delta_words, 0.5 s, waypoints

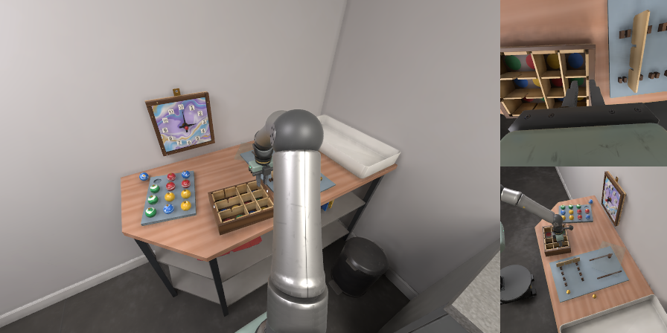R 52 599 640, 0 100 0, 91 0 42, 22. Camera 703, 0 62 78, 100 0 0

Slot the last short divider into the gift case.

R right 103 down 14 away 78 ccw 4
